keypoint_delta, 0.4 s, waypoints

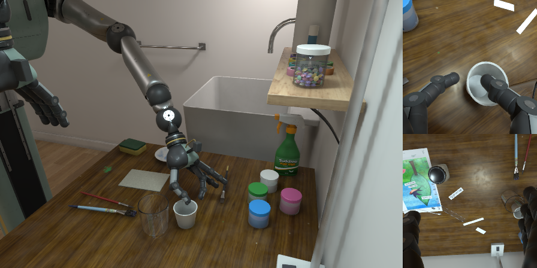R -318 211 431, 0 100 0, 31 0 95, 126, tips 0 -75 145, 23 74 147, 0 74 147, -23 74 147. L -28 492 604, 31 72 -62, -79 -16 -59, 27, tips 0 23 145, 23 -102 129, 0 -21 147, -23 -102 129. Camera 567, -1 45 89, 100 1 0

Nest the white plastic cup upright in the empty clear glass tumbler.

R500500500500500500500500500 L502518495509508515486503499t500492500i500500501m500508500r500500501
